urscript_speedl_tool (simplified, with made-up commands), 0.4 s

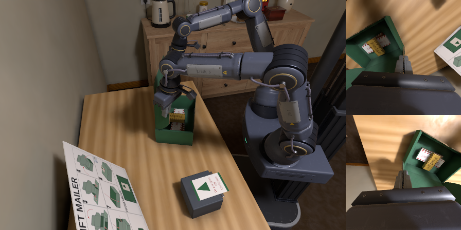R 2 556 890, -15 99 -4, 36 2 -93, 2. L -33 555 606, -13 99 7, -59 -2 -81, 2. Base. Camera 758, -1 68 73, 100 1 0

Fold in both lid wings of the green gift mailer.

right: speedl(in_tool([0.031, 0.075, 0.020, 0.22, -0.37, 1.02]), a=5)
right: rq_move(254)
left: speedl(in_tool([0.031, -0.075, 0.021, -0.22, -0.38, -1.02]), a=5)
left: rq_move(255)
set_base([0.000, 0.000, 0.000])
